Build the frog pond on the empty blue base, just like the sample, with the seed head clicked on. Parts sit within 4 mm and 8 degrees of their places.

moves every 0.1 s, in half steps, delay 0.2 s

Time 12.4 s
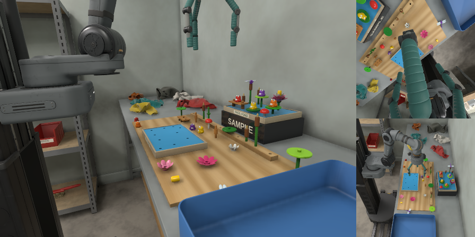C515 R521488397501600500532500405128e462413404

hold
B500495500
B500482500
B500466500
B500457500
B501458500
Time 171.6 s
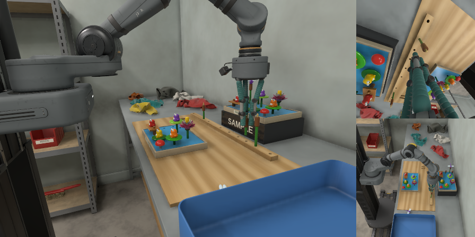C515 R554543406500600500493500400013e502440406

R412486550
R408500554
R408502554500498502500
R406500554
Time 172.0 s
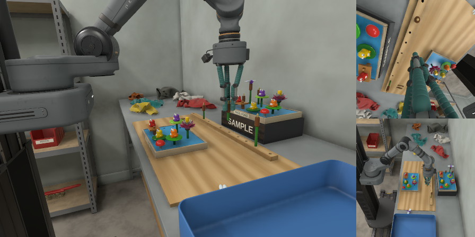C515 R539534414501600500495500400013e488429412

R406500552
R406500554
R408500554
R408500552500498502500
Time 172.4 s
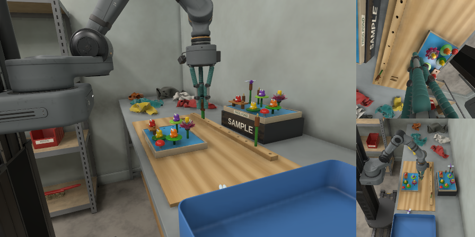C515 R518534426501600500496501400013e473423420

R408500552
R410508552500498502500
R418522549
R443542534500498502500
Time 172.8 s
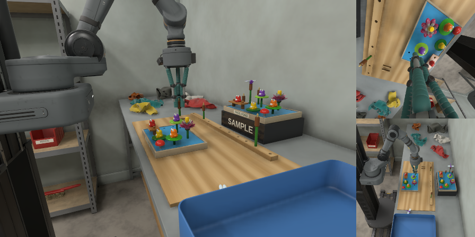C515 R498534438501600501497501400013e457418426

R467556519500498502500
R486550507
R496534504500500502500
R496516502e506512508
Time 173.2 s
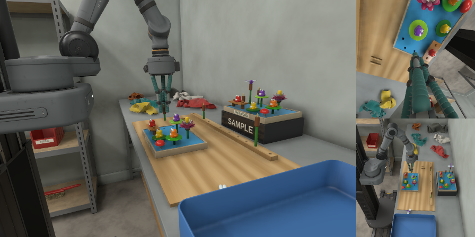C515 R485542446500600500498500400013e454420433

hold
hold
R502500498
hold
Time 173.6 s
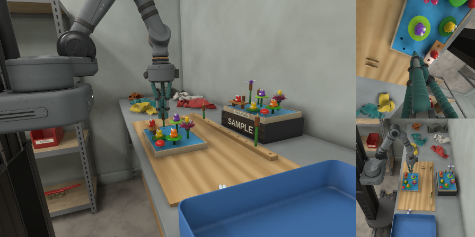C515 R484547446499600500498500400013e457423435

hold
R500500502
R500502504498500498500
R500506504
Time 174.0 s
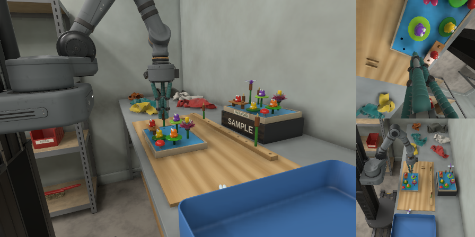C515 R484547446499600500498500400013e457423435

R498508502
R500510500
R500510498
R500508500
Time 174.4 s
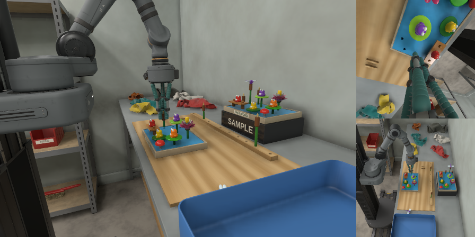C515 R484548447500600499498499400013e457424436

R498508500
R500510500
R500510500
R500508500
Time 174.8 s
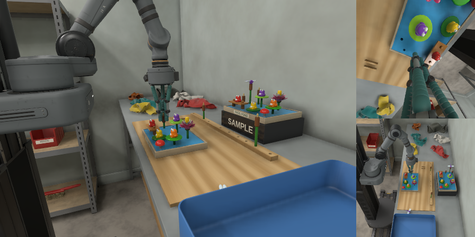C515 R484550447500600499498499400013e458425436

R500508500
R500506500
R500504500
hold
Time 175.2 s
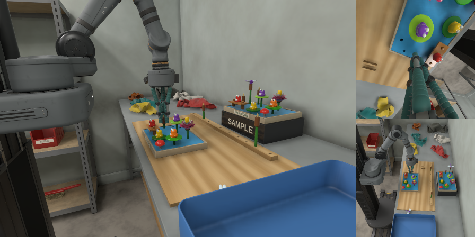C515 R484552447500600499498499400013e460426437

hold
hold
R500500500500500500510
R500500500500500500508
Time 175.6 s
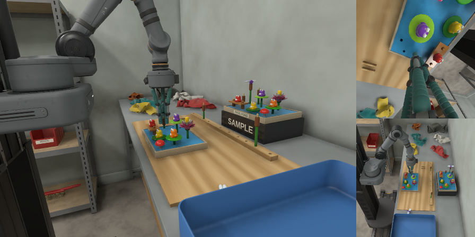C515 R484553447500600499498499400013e460426437

hold
hold
hold
hold
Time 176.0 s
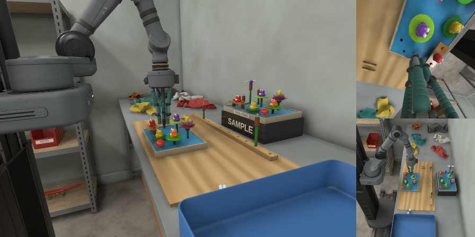C515 R484553447500600499498499400021e460426437

hold
hold
R500484500
R502468500
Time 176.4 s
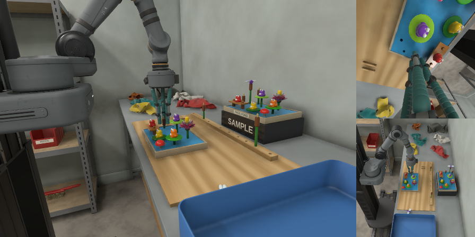C515 R484553447500600499498499400021e460426437

R506452504502500500500
R515446513502498500505
R541456530
R566472547
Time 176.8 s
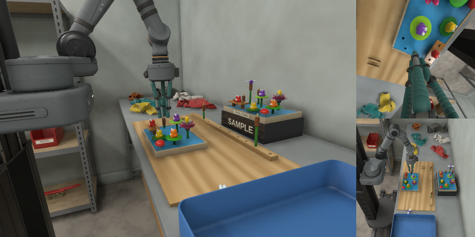C515 R485545448500600500498500400021e456423435

R580482559
R586482562
R585482564
R585486564
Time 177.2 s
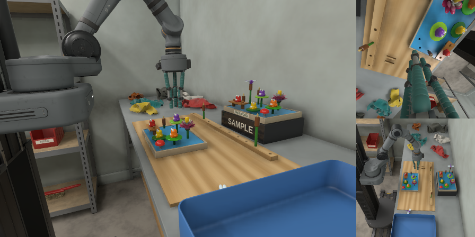C515 R499538458500600499499499400026e460424437

R587490564
R588492562
R576496553502498498500
R562502545
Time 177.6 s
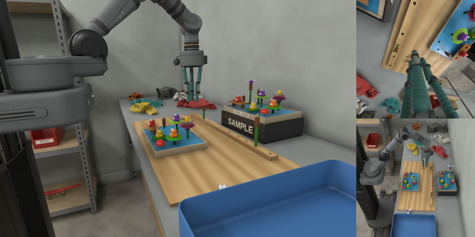C515 R518535471499600499499499400026e473432444

R539514530
R519522515
R506516504
R502504500
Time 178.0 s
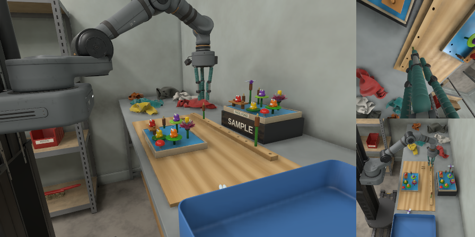C515 R529537479499600499499499400026e483443448

hold
hold
R500512500
R498524502
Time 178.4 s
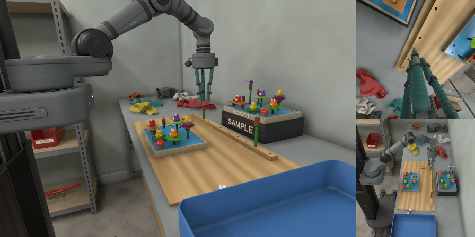C515 R529538480500600500499500400026e484444449

R498532502
R500534500
R500532500
R500526500
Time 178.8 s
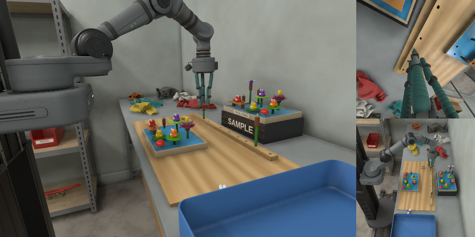C515 R529543480500600500499500400026e485445449

R500514500
hold
hold
R500500500500500500484
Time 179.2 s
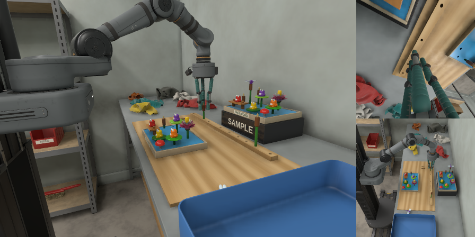C515 R529548480500600500500500400026e486448450

R500500500
hold
hold
hold
R500500500500500500495
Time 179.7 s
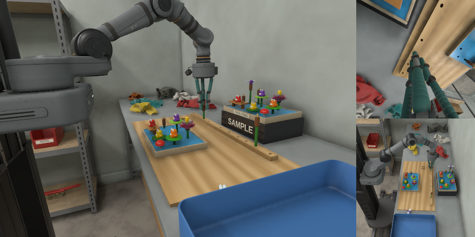C515 R529548480500600500500500400014e485448450

hold
hold
hold
hold
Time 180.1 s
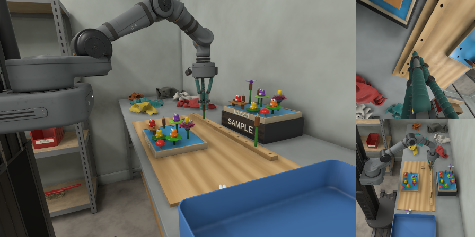C515 R529547480500600500500500400013e485448450

R500482500
R496466496
R479462475
R458468450
R441476430e447440464
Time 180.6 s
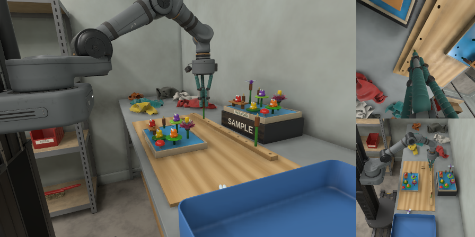C515 R529543479500600500500500400013e484446449

R429484417500502502500e442442458
R426490411
R426494411
R431496419
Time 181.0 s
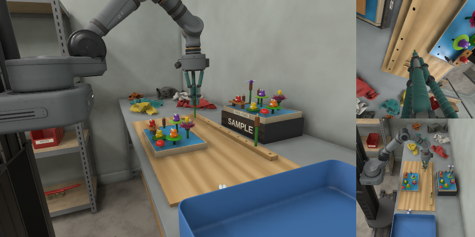C515 R515538463501600502499502400013e474432441

R441502432
R462514454496500502500
R483524477
R496518494
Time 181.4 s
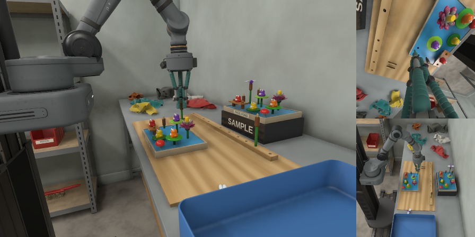C515 R502538447501600501498501400013e463423432

R500506500
hold
hold
hold
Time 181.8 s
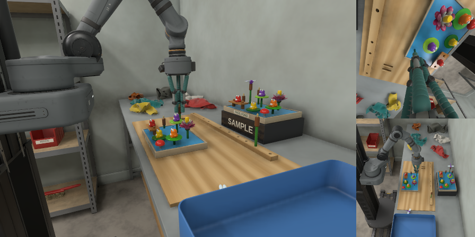C515 R501541445500600500499500400013e463424432

R500502500
R500504500
R500506500
R500508500
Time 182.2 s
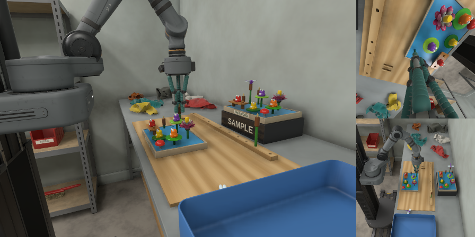C515 R501541445500600500499500400013e463424432

R500510500
R500510500
R500508500
R500508500
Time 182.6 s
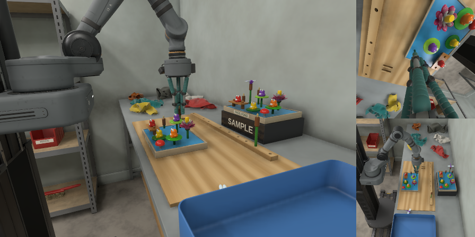C515 R501543445500600500499500400013e464424432

R500510500
R500510500
R500508500
R500508500
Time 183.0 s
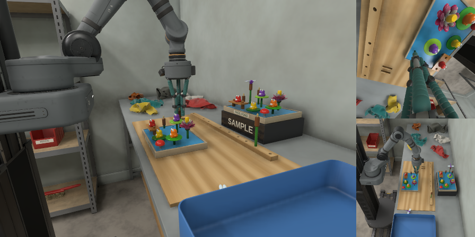C515 R501545446500600500499500400013e466425433

hold
hold
hold
R500500498498500500510
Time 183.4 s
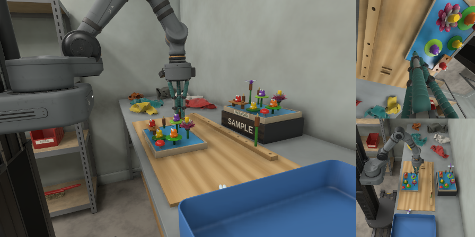C515 R501547446500600500499500400013e467426433

R500500500498500500508
R500500500500500500500
R500500500
hold
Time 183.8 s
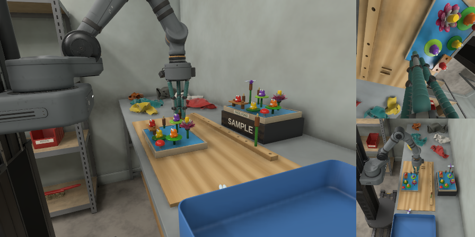C515 R501547446500600499499499400023e467426434

hold
hold
hold
hold
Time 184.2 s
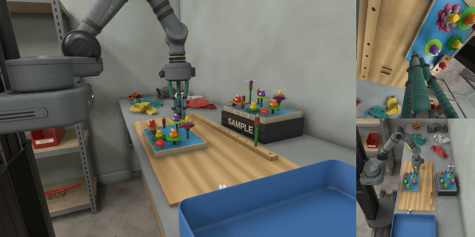C515 R501547445500600499498499400021e467426433

R500486500
R500468500
R504452496
R512448489502500500505
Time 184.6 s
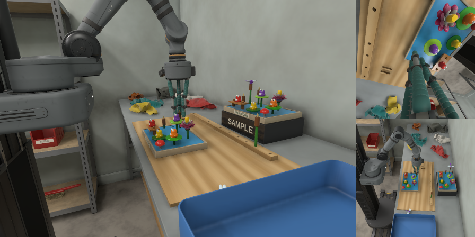C515 R501545445500600499498499400021e466426433

R537460470502498502500
R560474448
R575484437500496502500
R577484433500496500500
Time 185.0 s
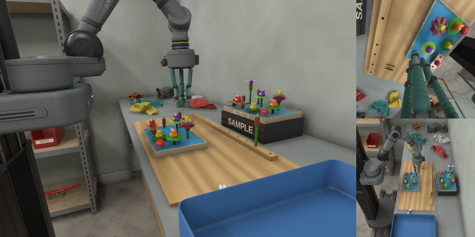C515 R506535441500600500499500400026e463422429

R577484433500496500500
R579486431
R579488431500496500500
R579490431500496498500
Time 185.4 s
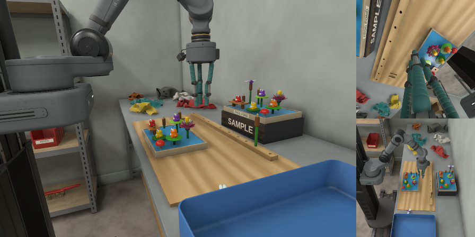C515 R523531426499600500502500400026e474423420

R579492431500496498500
R579492431500496498500
R579494433500496498500
R577496433
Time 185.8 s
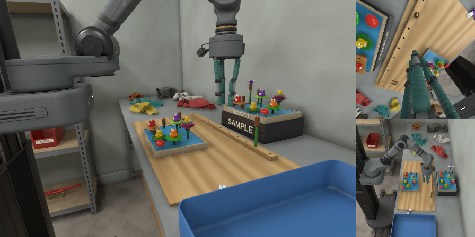C515 R540529411499600500505500400026e487427411

R566498441500498500500
R556502452500496498500
R535514471500498498500
R515522487
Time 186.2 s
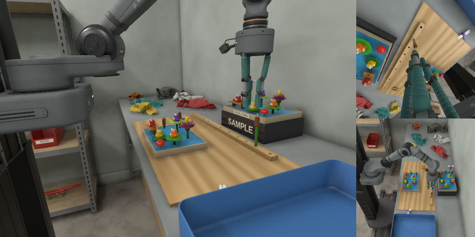C515 R555528397499600500508500400026e499434401

R504514498
R500504500
R500500500500500500500
hold
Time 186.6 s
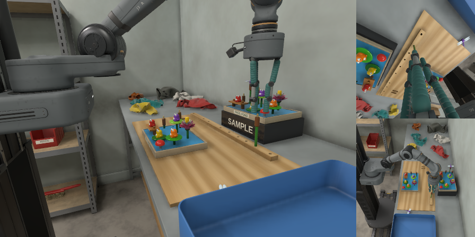C515 R558531395499600500508500400026e504437398

hold
R500510500
R498522500
R500532498
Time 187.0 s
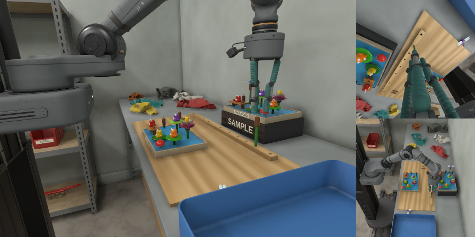C515 R559531394499600500508500400026e504438398

R500536500e506518506
R500532500
R500524502
R500514500
